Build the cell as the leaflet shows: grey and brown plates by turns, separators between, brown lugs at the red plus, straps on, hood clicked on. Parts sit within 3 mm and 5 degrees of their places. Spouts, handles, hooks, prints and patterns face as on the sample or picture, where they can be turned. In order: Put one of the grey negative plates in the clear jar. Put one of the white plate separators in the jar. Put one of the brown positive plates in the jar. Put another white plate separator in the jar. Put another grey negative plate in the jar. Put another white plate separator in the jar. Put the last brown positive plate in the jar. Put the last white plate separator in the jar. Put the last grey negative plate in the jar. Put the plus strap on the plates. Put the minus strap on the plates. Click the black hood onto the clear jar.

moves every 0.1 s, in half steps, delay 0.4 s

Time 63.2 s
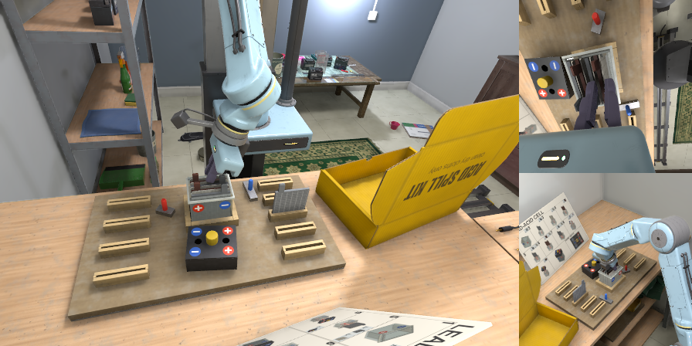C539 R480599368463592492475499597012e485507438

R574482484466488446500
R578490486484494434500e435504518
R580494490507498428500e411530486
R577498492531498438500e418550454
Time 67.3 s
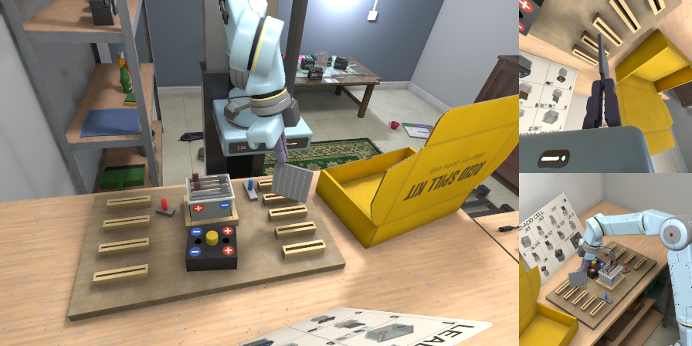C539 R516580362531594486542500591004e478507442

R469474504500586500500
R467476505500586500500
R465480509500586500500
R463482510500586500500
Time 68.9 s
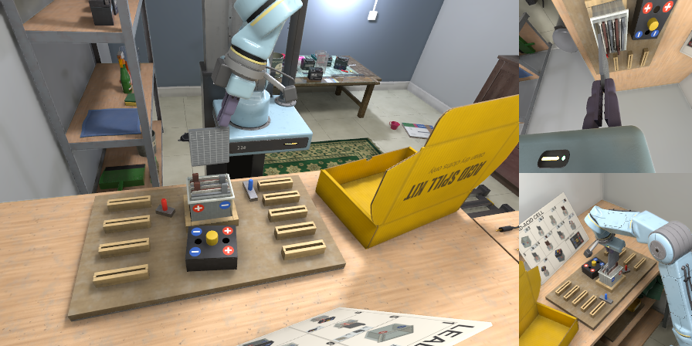C539 R487569370468594491527500404004e501498453

R500510500
R501520502
R501524502
R500524500
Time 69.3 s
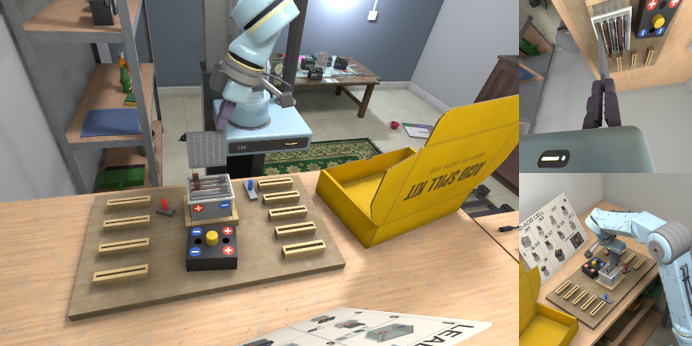C539 R486571370467594492524500403004e501498451

R500526500
R500528500
R501536502
R500546500
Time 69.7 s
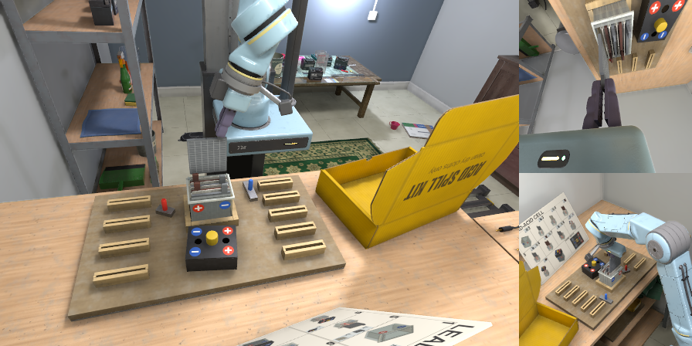C539 R486576370467594492525500403004e501499450

R500554500
R500558500
R500552500
R501542502
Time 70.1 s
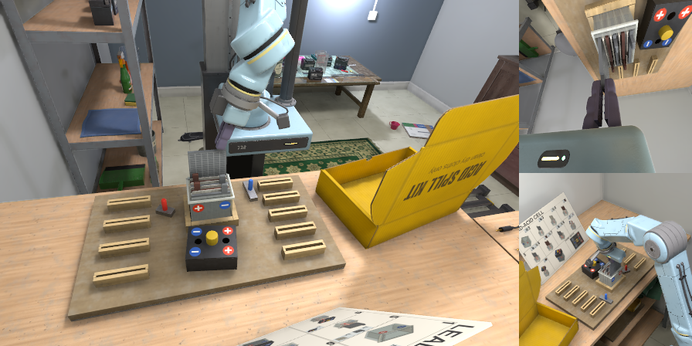C539 R486583370467594492525500403004e501500448

R501528502
R500516500500500500510
R500506500500500500507
hold
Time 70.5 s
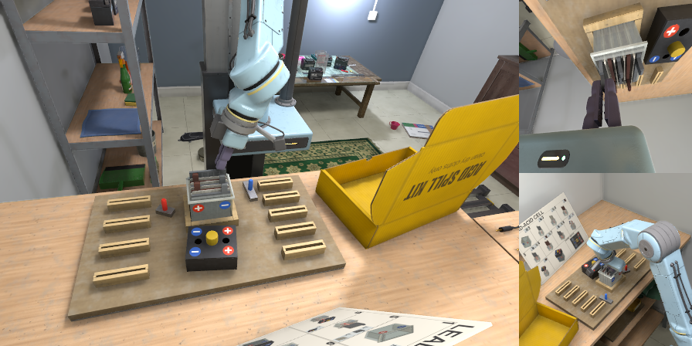C539 R486595370467594492525500403004e501503443

hold
hold
hold
R498484497
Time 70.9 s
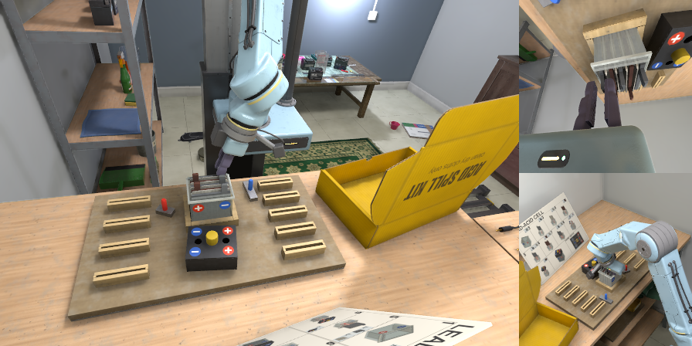C539 R486599370467594492525500403013e502504441

R494468494499500498500
R479464490489502495500
R462470482479504490509
R448484477472510476500
R442494474465516463500
R443502476471522457500e421502512
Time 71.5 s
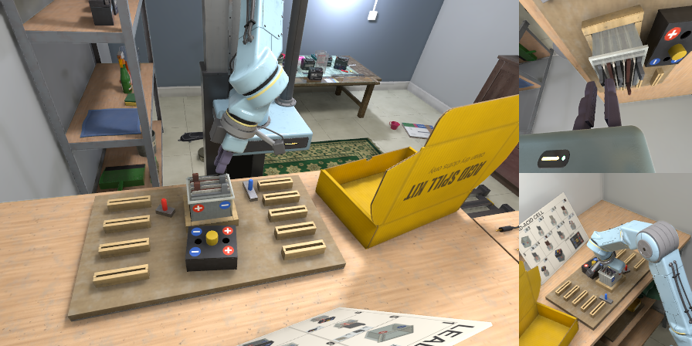C539 R485595369468594492525500403013e501503442

R448510480485524452500
R451516480494524448500
R453526484509524446500
R453540488526524446500
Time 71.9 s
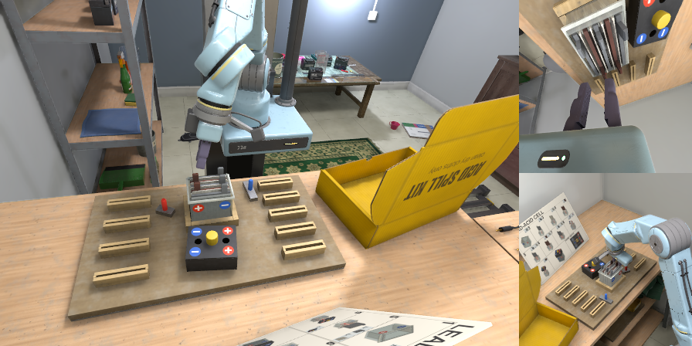C539 R475591365482595474515477404022e493501447

R462552490534518458500
R475554495531510474500
R486546500522504485500
R493538500511502495500
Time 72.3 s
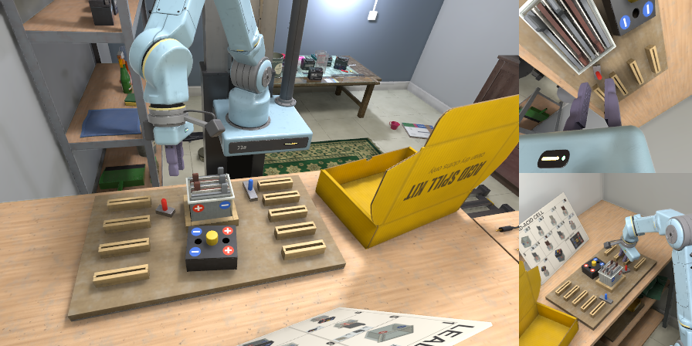C539 R464595361513595471486473405022e473506444

R498522501
R500508500500500500500
R500502500
hold
